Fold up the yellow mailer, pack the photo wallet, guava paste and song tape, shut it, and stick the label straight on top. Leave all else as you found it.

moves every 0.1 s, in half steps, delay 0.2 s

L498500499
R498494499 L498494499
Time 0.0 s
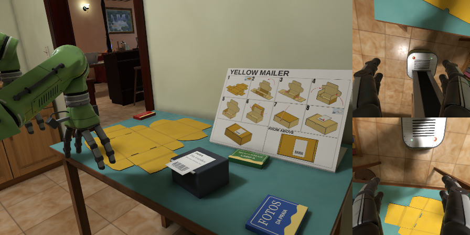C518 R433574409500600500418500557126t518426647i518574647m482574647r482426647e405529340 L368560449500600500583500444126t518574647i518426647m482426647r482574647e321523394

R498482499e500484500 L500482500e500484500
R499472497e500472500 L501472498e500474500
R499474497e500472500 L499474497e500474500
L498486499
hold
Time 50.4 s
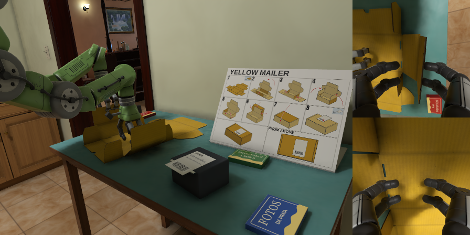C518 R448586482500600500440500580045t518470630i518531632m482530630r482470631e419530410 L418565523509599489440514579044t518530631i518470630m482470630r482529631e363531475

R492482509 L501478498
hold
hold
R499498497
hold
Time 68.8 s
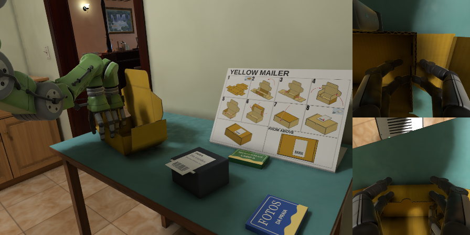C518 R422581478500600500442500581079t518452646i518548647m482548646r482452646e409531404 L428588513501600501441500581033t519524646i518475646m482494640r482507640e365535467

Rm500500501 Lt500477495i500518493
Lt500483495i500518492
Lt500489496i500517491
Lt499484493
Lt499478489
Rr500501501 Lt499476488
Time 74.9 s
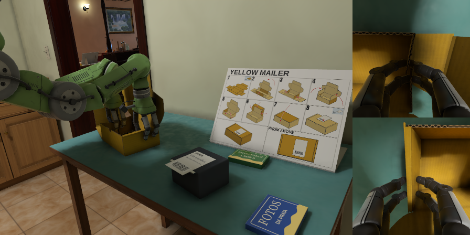C518 R466585473502600506441497581017t518484647i518516647m482516647r482483647e423532405 L427588513501600501442500581000t518499644i518486643m482494640r482507640e365535467

R500516496i500497499m500498499
hold
hold
Rt500501500i500499500 Lt500482489i500520491r500485493
Rt500505500i500501500m500500501r500499500 L496510495t500491495i500510496m500508497r500493497
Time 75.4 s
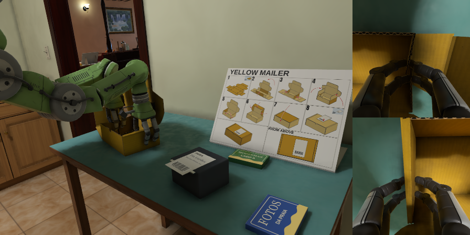C518 R466589473504600503441500581015t518484647i518515646m482514646r482485646e423533405 L427588513501600501442500581000t518499644i518486643m482494640r482507640e365535467

R501498498t500505500 L496506495t500501500i500501500m500501500r500499500
R502498497t500501500i500499500m500499500r500501500 L496504495i500499500m500499500r500501500
R500498496t500512494i500480492m500479490r500519492 L498500496t500501500i500499500m500499500
R500498496t500524486i500463479m500462477r500535480 L498490496t500501499i500498500m500498500r500501500
Rt500531479i500458469m500457467r500542470 L499474497t500503499i500497500m500497500r500502500
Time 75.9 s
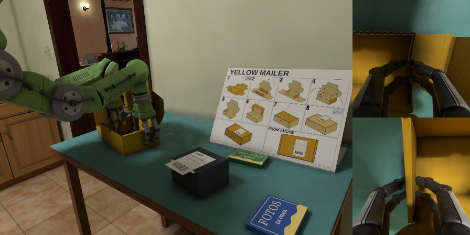C518 R466589472504600503441500581008t518488646i518512645m482512646r482488645e423533405 L427588513500600500442500581001t518501645i518484644m482492641r482509640e365534467

Rt500529481i500461472m500460470r500539472 L498452499t500516501i500489502m500486504r500514504
Ri500462472 L499438494t500524502i500483502m500479505r500522505
L504438479498500499500t500525502i500479502m500475504r500526505
L511446457497500498500t500522501i500479501m500476502r500524503
L517464437494500498500t500519500i500480500m500478501r500522501
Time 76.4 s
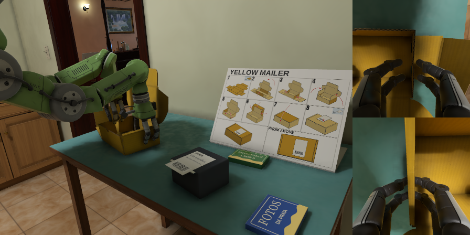C518 R466589472504600503441500581002t518491645i518509644m482509644r482491644e423533405 L428574510502600500442501581049t518529647i518464646m482468646r482533646e365530467

L521480423492500497500t500518500i500481500m500480500r500520500
L523496420493500496500t500518500i500481500m500481500r500519500
L522510421493500496500t500517500i500482500m500481500r500519500
L516528434t500518500i500484500m500482500r500518500
L514542452495498497500t500517500m500487500
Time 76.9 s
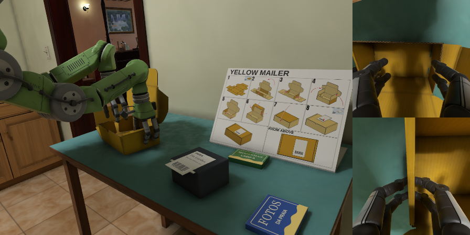C518 R466589472504600503441500581002t518491645i518509644m482509644r482491644e423533405 L433571491504600495442506581104t518556647i518436647m482439647r482562647e364530461

L508558472t500512500
L504568486498500499500t500506500
L505564489
L509554487
L514534478
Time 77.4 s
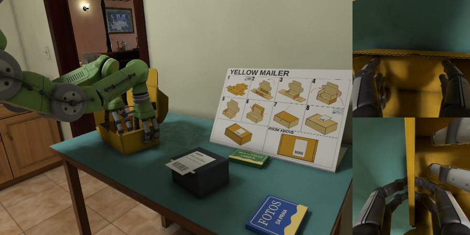C518 R466589472505600503441500580002t518491645i518509644m482509644r482491644e423533405 L436588483505600493441508580126t518574647i518426647m482426647r482574647e363538459

L518518471
L513514480
L504516491
Lm500499499
Lt500499500i500498499m500498498
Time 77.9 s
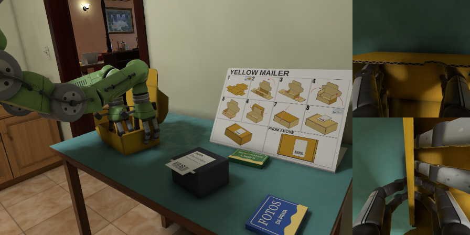C518 R466589472504600503440500580002t518491645i518509644m482509644r482491644e423533405 L440593479505600494441508580126t518575647i518428648m482428648r482575647e364540458

R499494502 L497508498m500497498r500498500
Lt501498500i500497498m500496498
Rt500523487i500467478m500465477r500534478 Li500496498
Rt500516492i500476487m500475486r500524487 Lm500495498r500497501
Rt500491505i500503504m500502503r500497504 Lt500497501
Rt500458508i500541508m500541508r500459508 Li500496498
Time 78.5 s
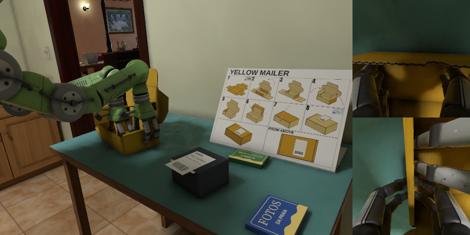C518 R466589472504600503440500580003t518490645i518509644m482509645r482490644e423533405 L440593479505600494441507580126t518575646i518428647m482428647r482575646e365540458

Rt500442502i500555504m500555504r500446504 Lm500495498
Rt500457498i500553498m500552498r500449498 Li500496498m500495498r500497501
Rt500475494i500532494m500532494r500469494 Lt501497502
Li500495499m500494499r500497502
Rt500494498 Lm500494498
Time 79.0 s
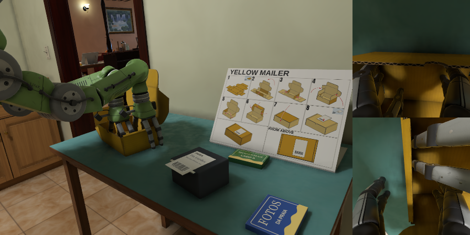C518 R466588472504600503441500580121t518432649i518568649m482568649r482432649e423533405 L440593479504600495441507580126t518574646i518427646m482427647r482574646e365540458

Rm500502499
Rt500504499i500499499m500499499r500501499
R498494499t500513499i500493499m500493499r500507499
R498488499t500512500i500489500m500489500r500511500
R499484497t500510500i500489500m500489500r500511500 Lm500494498
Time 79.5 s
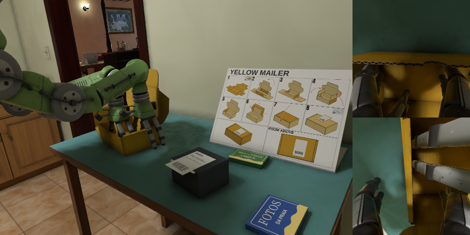C518 R466588472505600503441500581117t518435647i518568647m482568647r482432647e423533405 L440593479504600495441506581126t518574647i518426647m482427647r482574647e365540458

R499484497t500506500i500488500m500489500r500511500
R500478500t500504500i500489500m500490500r500511500 L498506496m500494497r500498500
R500468500t500504500i500489500m500489500r500511500
R500462500t500505500i500488500m500489500r500511500 Lm500493496
R498462499t500507500i500489495m500489497r500511495 Li500495498m500493497
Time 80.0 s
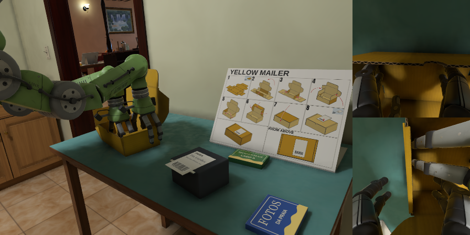C518 R466581472505600503441500580089t518445647i518550647m482551647r482450647e423531405 L440593479504600495441506581126t519574647i518426647m482427647r482574647e365540458

R496466502502500501500t500508500i500488490m500489492r500512491 Lt500498500
R495474508505498503500t500508499i500488485m500488486r500512485 Li500495497
R491482513510498507500t500508495i500489489m500489487r500511489 Li500496497
R489490517512498510500t500509491i500495494m500491492r500508493 Lr500499501
R489496517513498509500t500509489i500497498m500497497r500503498 Lt500499501m500494497
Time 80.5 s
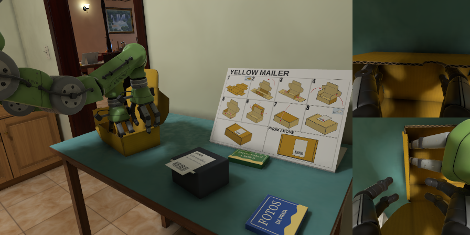C518 R465574474502600508440495580059t518457645i518531632m482533634r482468633e424529405 L440593479504600495441506581126t518573646i518425646m482426647r482573647e365540458

R491496518512498508500t500511489i500497499m500497499r500503499
R492500512508498505500t500510493 Li500497499
R493506507505500503500t500505501i500492497m500491497r500509497 Lr500499500
R494510506503500502500t500494505i500499500m500499500r500501500 Lr500499500
R496510507504500500500t500499498r500498501 Lr500500501
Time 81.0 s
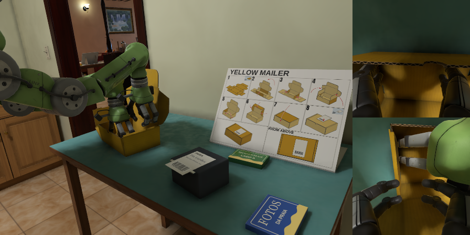C518 R462575479496599516440484578037t518471634i518524629m482524629r482476629e424530405 L440593479504600495441506581126t518573647i518426646m482426646r482573647e365540458

R496514502 Lt501500500i500497499r500500501
R498518499502500501500t500504496 Lr500500501
R498520499t500502499 L499506497r500500499
R498524499t500502501 L500508496497496498500i500497499
R498528499 L500508496498496499500
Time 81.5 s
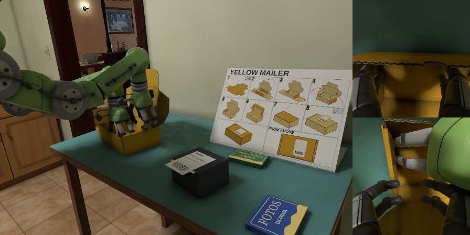C518 R462578479495598518440483578037t518473628i518526630m482527631r482473631e424532405 L440593479504600495441506580126t519574647i518426646m482427647r482574647e365540458

R498532499 L500508496499498502500i500496499
R498534499t500499504 L502510497499500502500t500499501m500492497
R496536500t500499505 L503510495501500503500i500495499
R496538500t500498507 L502512497502500504500
R496538500t500498508r500498502 L502512497502500504500t500498501
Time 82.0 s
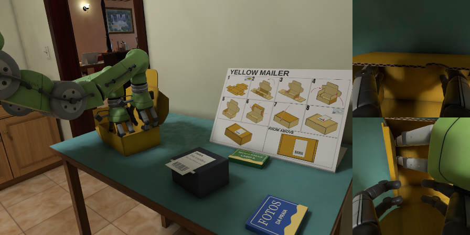C518 R462579479497598517439485578036t518475626i518526630m482527631r482474629e424532405 L440594478503600497440504580126t518575647i518427648m482427647r482574646e366539458

R496540500t500497509r500497502 L497508501t500498500i500494497m500491496
R496542500t501496510 L493502507497500501500r500499501
Rr500496503 L493496510495500497500i500494497m500491496
Rt500495511 L495492511492500495500
R493534500t500493511r500495503 L499492509i500500499m500495498
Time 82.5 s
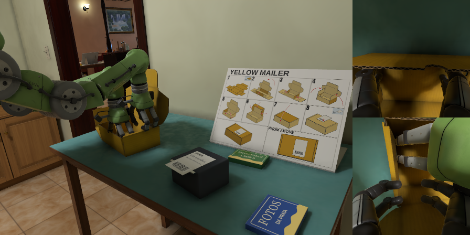C518 R463579479497599517439485578035t519476627i518526630m482527631r482475630e424532406 L439593479503600497440505580126t518573647i518422646m482422645r482573647e365540457

R493524500t500493511 Lt500501500i500503501m500498499
R496518500t500492511r500496502 Li500504502r500501500
R497514498 Lt500501500i500503501m500501501
R497522498r500501499 Lm500505502
R497532498r500502498 Lm500506502
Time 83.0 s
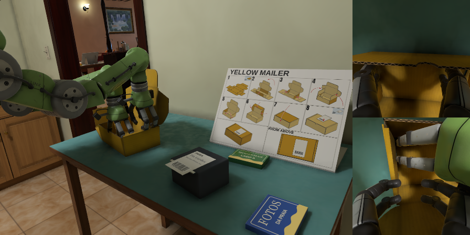C518 R462577479496599516440485578037t519474633i518526630m482527631r482470633e424531406 L439593480504600495440507580126t518574647i518425647m482420644r482574647e364540458

R497542498t500494504r500502498
R497548498
R497550498r500501500
R497550498t499493506
Rt499492507
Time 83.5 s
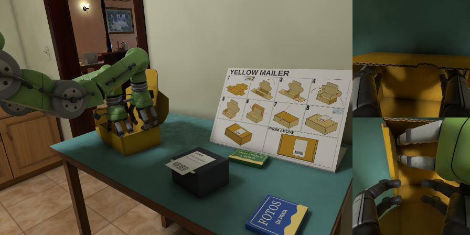C518 R462578479497599516440485578036t519474630i518526630m482527631r482473631e424531406 L438592480504600495440507580126t518574647i518426646m482426646r482575647e364539458

hold
R497536498t500491509
R497526498
R497524498
Rt500492508
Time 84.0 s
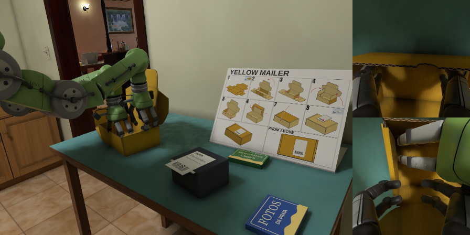C518 R462578480496599516440485578037t518473630i518526630m482527631r482473631e424531406 L439593480504600495440507580126t518574647i518426646m482426646r482575647e364540458

Rt500492508
hold
hold
hold
L501504503
Rt500492506
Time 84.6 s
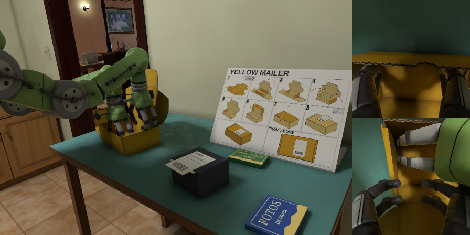C518 R462578480496599516440485578037t518473631i518526630m482527631r482473631e424531406 L439592480504600495440507580126t518574647i518426646m482426646r482575647e364540458

hold
L502502501
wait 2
Rt500493505 L494488506498500499500t500495500i500505500m500506500r500494500
L488468511497500498500t500489500i500511500m500511500r500489500
L490438512t500489500i500512500m500512500r500490499
L494412513t500491500i500511500m500512500r500490499
